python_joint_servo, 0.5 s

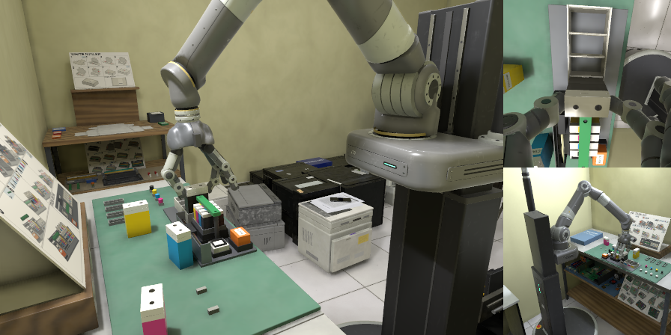R joints -18 42 -51 110 25 58 102, 523 -198 106, -3 -1 -100, -99 -13 3, 49, tips 0 -37 175, 30 95 176, 0 35 178, -30 96 176. Torso joints 777. Camera 650 628 394, -31 -91 -28, -94 33 -3
arm.servo_j([-0.306, 0.725, -0.887, 1.921, 0.428, 1.019, 1.789])
arm.gripper.move(0.049)
arm.move_thumb(0.000, -0.037, 0.175)
arm.move_index(0.030, 0.095, 0.176)
arm.move_middle(0.000, 0.035, 0.178)
arm.move_ring(-0.030, 0.096, 0.176)
torso.move(0.777)

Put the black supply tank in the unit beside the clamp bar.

arm.servo_j([-0.292, 0.748, -0.868, 1.923, 0.460, 0.993, 1.781])
arm.gripper.move(0.034)
arm.move_thumb(0.000, -0.001, 0.162)
arm.move_middle(0.000, -0.017, 0.153)
arm.move_ring(-0.030, 0.095, 0.176)
